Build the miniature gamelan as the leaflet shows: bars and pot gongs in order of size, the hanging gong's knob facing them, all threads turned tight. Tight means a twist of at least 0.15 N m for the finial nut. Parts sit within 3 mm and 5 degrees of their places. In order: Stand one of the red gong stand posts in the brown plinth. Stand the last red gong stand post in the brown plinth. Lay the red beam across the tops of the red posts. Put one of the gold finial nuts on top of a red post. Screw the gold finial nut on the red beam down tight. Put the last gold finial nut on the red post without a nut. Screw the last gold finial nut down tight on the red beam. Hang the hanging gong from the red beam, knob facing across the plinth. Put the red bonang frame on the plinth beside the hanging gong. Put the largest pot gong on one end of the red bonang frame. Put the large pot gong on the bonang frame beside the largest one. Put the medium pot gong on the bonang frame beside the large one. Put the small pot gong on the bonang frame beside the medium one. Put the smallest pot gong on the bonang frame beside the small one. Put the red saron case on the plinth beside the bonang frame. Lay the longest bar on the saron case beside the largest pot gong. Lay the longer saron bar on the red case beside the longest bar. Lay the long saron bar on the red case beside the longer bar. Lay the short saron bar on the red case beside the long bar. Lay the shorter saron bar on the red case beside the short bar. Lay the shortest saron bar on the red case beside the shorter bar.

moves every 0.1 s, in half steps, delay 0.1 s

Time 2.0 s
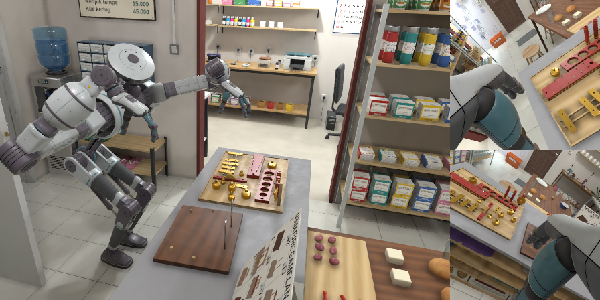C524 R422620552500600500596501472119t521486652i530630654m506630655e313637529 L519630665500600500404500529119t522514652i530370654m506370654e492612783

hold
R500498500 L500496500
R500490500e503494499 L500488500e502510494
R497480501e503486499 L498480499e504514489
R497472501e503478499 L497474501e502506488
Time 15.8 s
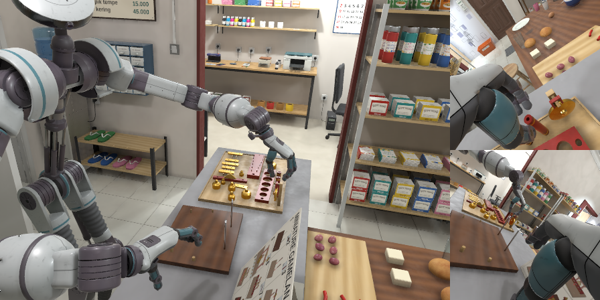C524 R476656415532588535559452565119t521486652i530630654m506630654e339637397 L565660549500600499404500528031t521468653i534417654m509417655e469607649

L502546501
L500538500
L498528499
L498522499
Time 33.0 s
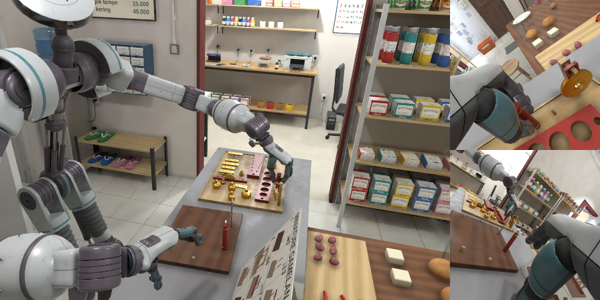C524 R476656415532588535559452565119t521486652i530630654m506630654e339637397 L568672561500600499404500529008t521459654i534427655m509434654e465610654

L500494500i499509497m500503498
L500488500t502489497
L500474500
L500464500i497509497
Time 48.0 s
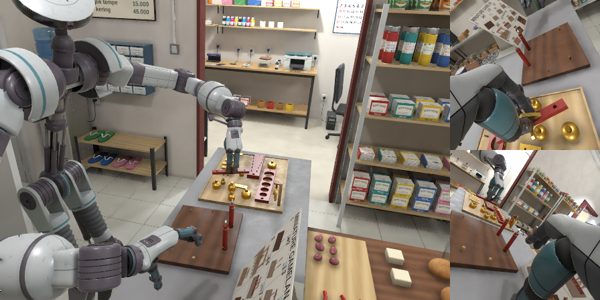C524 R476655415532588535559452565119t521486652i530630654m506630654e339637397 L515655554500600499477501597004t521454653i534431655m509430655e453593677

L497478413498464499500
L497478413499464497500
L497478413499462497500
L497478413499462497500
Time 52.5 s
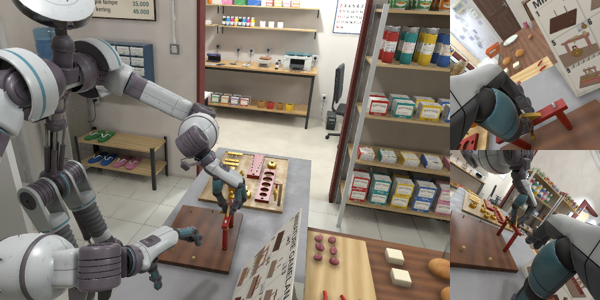C524 R476656415532588535559452565119t521486652i530630654m506630654e339638397 L512652476507600498402507517003t522455653i534432655m509430654e480616597

Lt502490497i499506498m500506498
Lt501497499i500502499m500502499
Lt500501500i500499500m500499500
hold
Lt500501500i500499500m500499500
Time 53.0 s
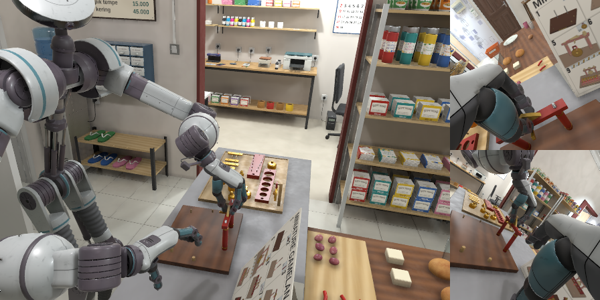C524 R476656415532588535559452565119t521486652i530630654m506630654e339637397 L512652476506600498402507517006t522456653i534430655m509429654e480616597

Lt500501500i500499500m500499500
Lt500503500i500497500m500497500
Lt500508500i500491500m500493500
Lt500511500i500491500m500492500
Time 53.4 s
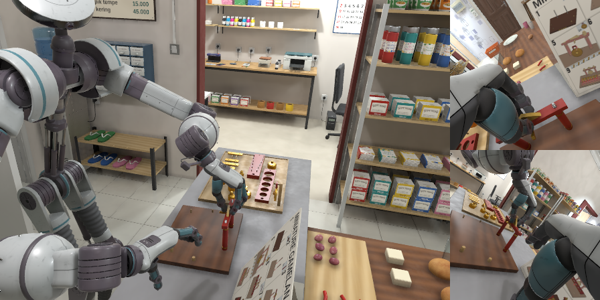C524 R476656415532588535559452565119t521486652i530630654m506630654e339637397 L512652476506600498402507517010t521458653i534428655m509427654e480616597

Lt500511500
hold
hold
L500496500
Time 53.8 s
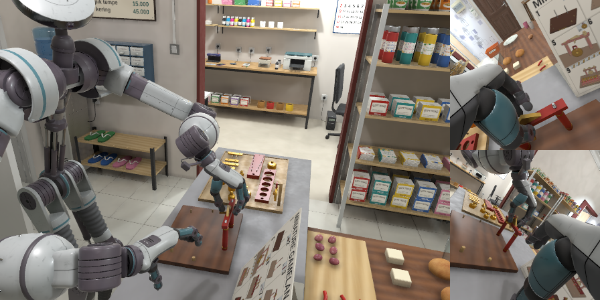C524 R476656415532588535559452565119t521486652i530630654m506630654e339637397 L512652476506600498402507517027t522467652i534420655m509420654e480616597

L498480499t500503501
L499460504t500502501
L498446521t500497501
L498448544501500498500t500495500
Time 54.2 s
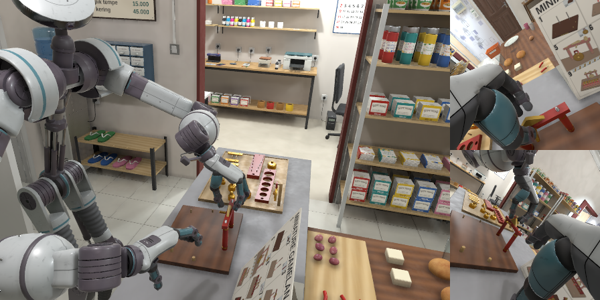C524 R476656415532588535559452565119t521486652i530630654m506630654e339637397 L512646477507600498402507517029t521469653i534420655m509420655e481615597

L497472576503502499500e501482569
L495502599503504499500e492490595
L493520609503504499500e480498608
L493530609504504500500e474502608
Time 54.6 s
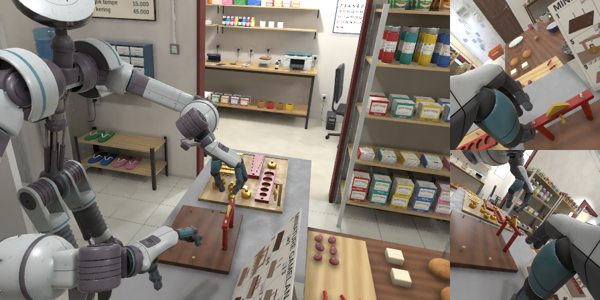C524 R476656415532588536559452565119t521486652i530630654m506630654e339638397 L511642494508600499402509519025t522465653i534420655m509420655e481612611

L494532605504504500500e468500607
L493538602504502500500e462498605
L493534602503502497500e458492606
L494536605503504499500e453488606
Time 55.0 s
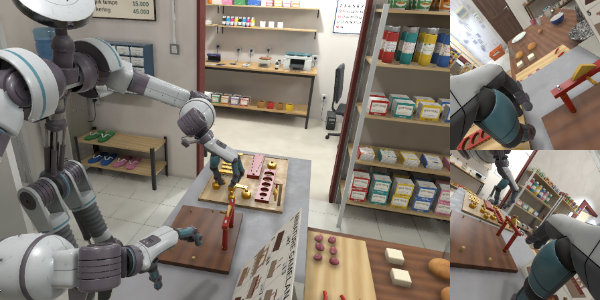C524 R476655415533588535559452565119t521486652i530630654m506630654e339637397 L510649517510599501403510521025t522465653i534420655m509420655e474612635

L494538607504504500500e447486604
L494536607e444480601
L492534604503504499500e441474599
L492536604503504499500e436470595
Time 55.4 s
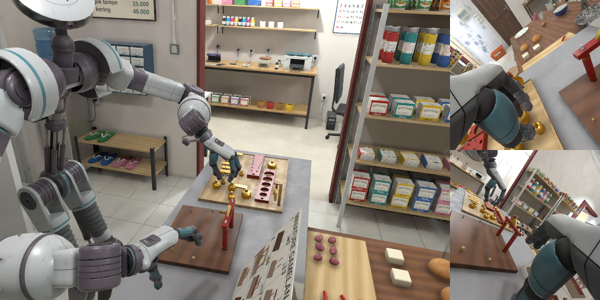C524 R476656415532588535559452565119t521486652i530630654m506630654e339638397 L508658543512599503404511525025t521465653i534420655m509420655e460607663

L494536605503504497500e433466590
L495536603e434462582
L492542593503502499500e439466571
L495538580503502499500
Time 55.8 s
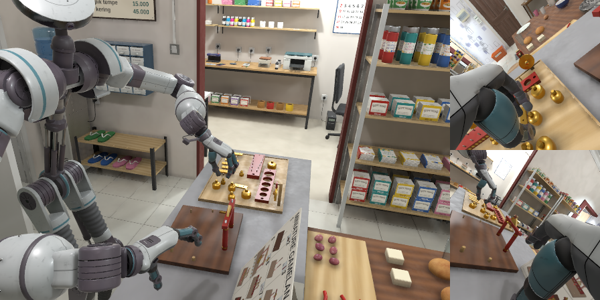C524 R476656415532588536559452565119t521486652i530630654m506630654e339638397 L507665562514599505404512527025t521465653i534420655m509420655e449601677

L498536557503502499500
L498534533
L499520515
hold
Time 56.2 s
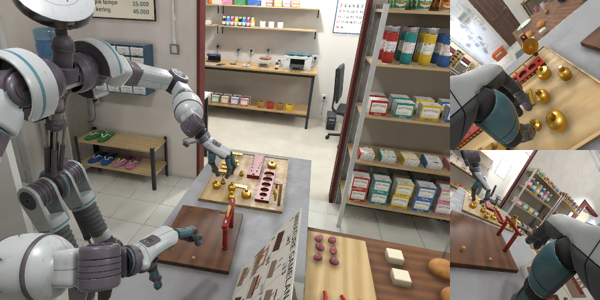C524 R476656415532588535559452565119t521486652i530630654m506630654e339638397 L506673573514599506405512528025t521465653i534420655m509420655e440597686

hold
hold
hold
L503518499
L503534499
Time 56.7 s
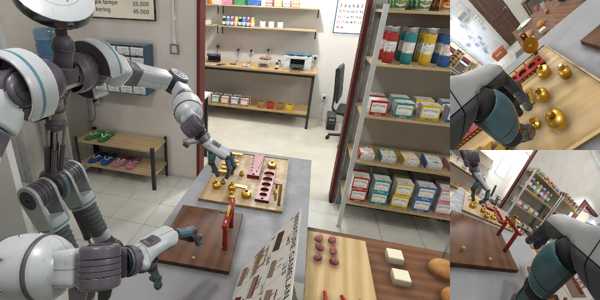C524 R476656415532588535559452565119t521486652i530630654m506630654e339638397 L507673573514599506405512528025t521465653i534420655m509420655e440597686

L502534501
L502522501
L500510500
hold
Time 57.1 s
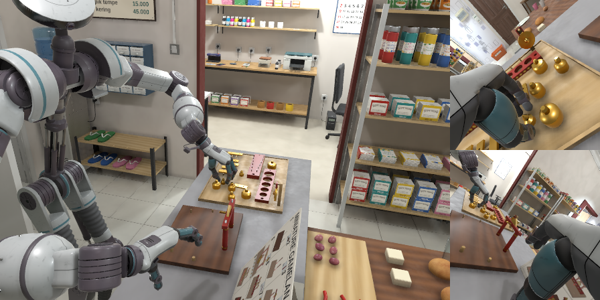C524 R476656415532588535559452565119t521486652i530630654m506630654e339638397 L507679573514599506405512528025t521465653i534420655m509420655e440600685

hold
Lt500497500i500505500m500504500
Lt500495500i500506500m500505500
Lt500495500i500506500m500505500
Lt500495500i500507500m500505500
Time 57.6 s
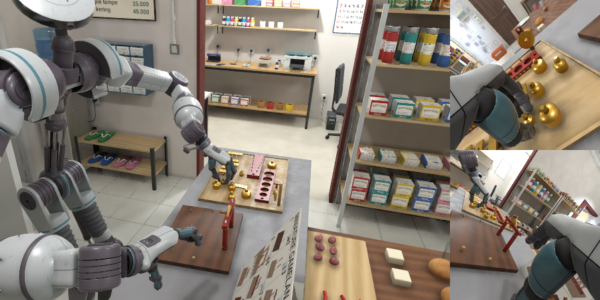C524 R476656415532588535559452565119t521486652i530630654m506630654e339638397 L507679573514599506405512528019t522463653i534424655m509423655e440600685

Lt499500500i500507500m500505500
Lt500501500i499501499m500505500
Lm500505500
Lm500505500
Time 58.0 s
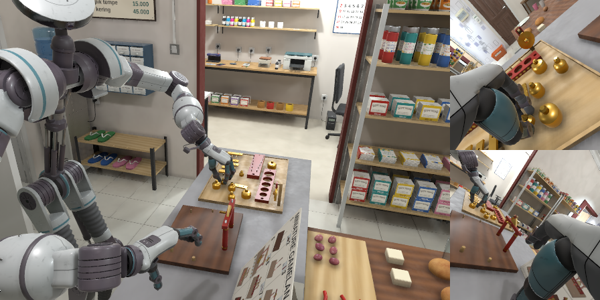C524 R476656415532588535559452565119t521486652i530630654m506630654e339638397 L507679573514599506405512528012t521462654i534429656m509429655e440600685

Lt501493498i500505499m500502499
Lt501492498i500506499m500502498
L498500499
L500494500
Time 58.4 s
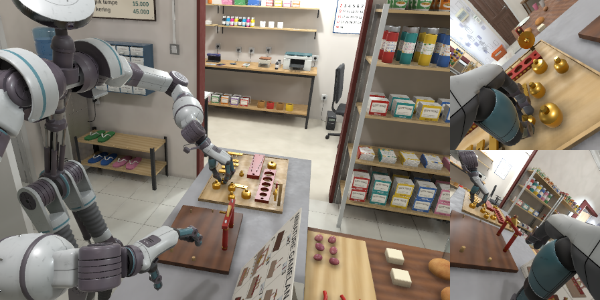C524 R476656415532588535559452565119t521486652i530630654m506630654e339638397 L507679573514599506405512528009t522460653i534429655m509431654e440600685

L500484500
L500476500t500496499m500503498
L502472501t500496499
L502472501t500495499i499503499m499504498
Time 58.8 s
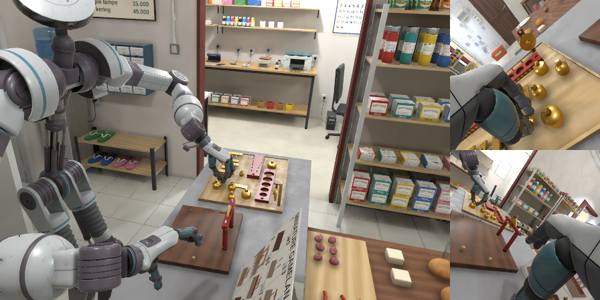C524 R476656415532588535559452565119t521486652i530630654m506630654e339638397 L507675573514599506405512528005t522457652i534432654m509431654e440598686

L500480500t500494498
L498490499t500493498i499504499m499505498
Lt500492498
Li499505499m500505498
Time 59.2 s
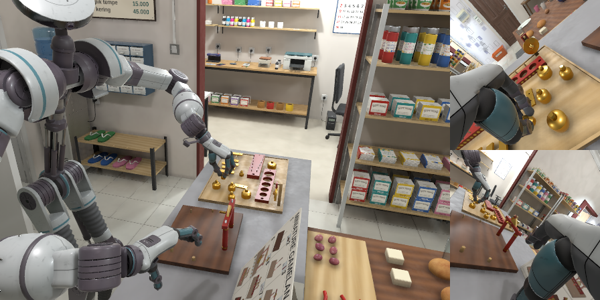C524 R476656415532588535559452565119t521486652i530630654m506630654e339638397 L507672573514599506405512528004t522456652i533432654m508431654e440597686

Lt500491498m500506498
L502490494t501490497i499506498m500507497
L501474487500498500500t501488497i499506498m500508497e514494492
L501458468500490500500t501487496i499507497m499509496e528504477
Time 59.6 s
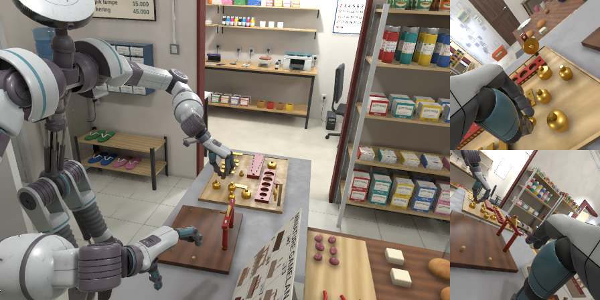C524 R476656415532588535559452565119t521486652i530630654m506630654e339638397 L507671573514599506405512528003t521456652i533433654m509432655e440597686

L502450443500482500500e549526450
L504448418500476500500t501485495i498508497m499510495e570544422
L501456402499474502500e585554395
L505458393500472500500t502484495m500511495e588556375
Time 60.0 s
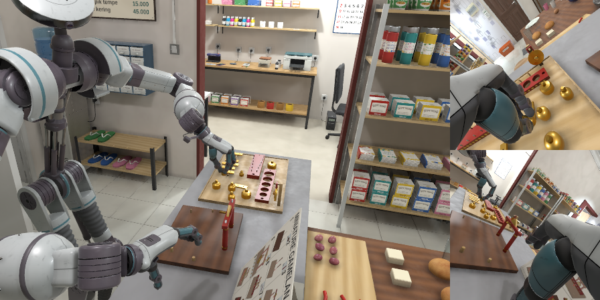C524 R476656415532588535559452565119t521486652i530630654m506630654e339637397 L507660559513599507402512514001t521455652i533435654m509432655e454605671

L503462390502472501500e585552361
L502464387502470501500t502482494i498509497m499512493e578546352
L502466387502470501500t502481494m498514493e567538346
L502470400501474498500t502481493i498510496m498514492e553528360
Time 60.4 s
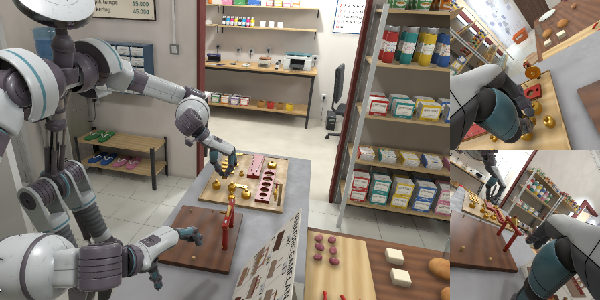C524 R476656415532588535559452565119t521486652i530630654m506630654e339637397 L508653539511599509401511496001t521454652i533434654m509432656e467612649

L501476419501480498500t502480493i497511496m499515492e538516388
L500484434500484500500t502479493e540484412
L502478439500484500500t502478492i497511496m499516491e556426425
L503478437500484500500t503477492i497512495m498515492e564386422
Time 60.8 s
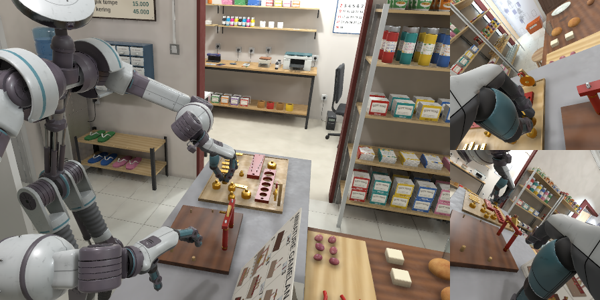C524 R476656415532588535559452565119t521486652i530630654m506630654e339637397 L508648521509599510403511480000t521454652i534435654m510431656e477615624

L504478429500482500500e559378411
L503476420499480502500t503476490i497513494m497519489e547388398
L503470407499476502500e536394379
L505466397500474500500t504476490m502515492e522398365
